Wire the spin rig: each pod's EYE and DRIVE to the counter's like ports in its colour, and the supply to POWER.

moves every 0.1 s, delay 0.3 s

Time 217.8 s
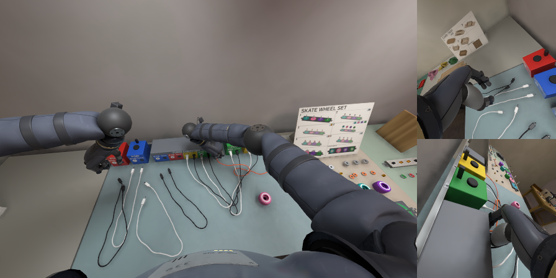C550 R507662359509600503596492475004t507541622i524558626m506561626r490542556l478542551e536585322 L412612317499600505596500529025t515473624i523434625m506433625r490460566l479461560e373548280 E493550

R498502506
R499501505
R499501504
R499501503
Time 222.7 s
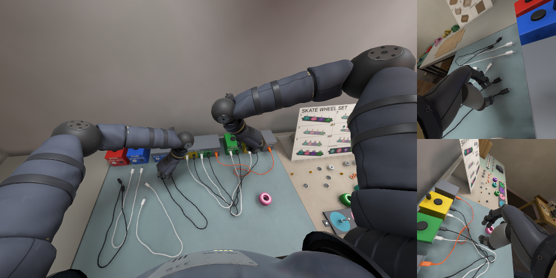C550 R535615337501600505599500489025t515527625i524567625m506567625r490541566l478540559e578535322 L449659333497600504583500556025t515473624i523434625m506433625r490460566l479461560e416570310 E493550

L500500500
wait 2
L496504506
L493509512
L494512511500501500500
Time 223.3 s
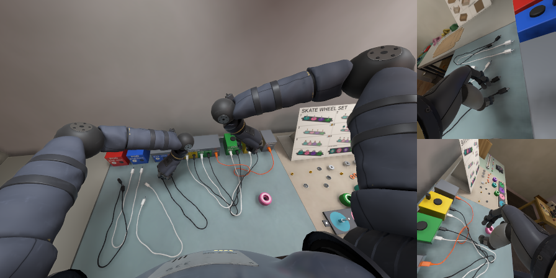C550 R535615337501600505599500489025t515527625i524567625m506567625r490541566l478540559e578535322 L449661333497600505583500556025t515473624i523434625m506433625r490460566l479461560e416571310 E493550

L497513507
L499513503
L499512500
L499508500
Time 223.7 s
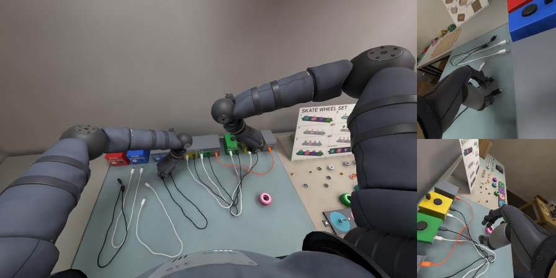C550 R535615337501600505599500489025t515527625i524567625m506567625r490541566l478540559e578535322 L447665337497600504583500555025t515473624i523434625m506433625r490460566l479461560e418573309 E493550

L500505500
hold
hold
hold
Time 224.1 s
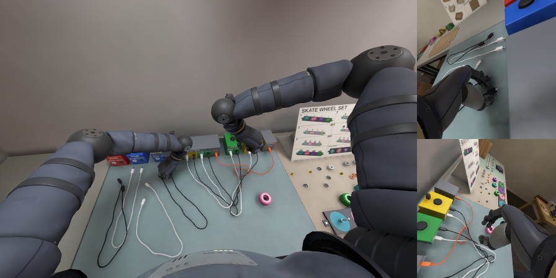C550 R535615337501600505599500489025t515527625i524567625m506567625r490541566l478540559e578535322 L446669338497600505583500555024t515473624i523434625m506433625r490460566l479461560e419577309 E493550

Lt500495500i500504500m500504500
Li500505500
Lt500495500i500505500m500504500
Lt500495500i500505500m500504501
Li500505500m500504501
Lt500495500i500506500m500504500
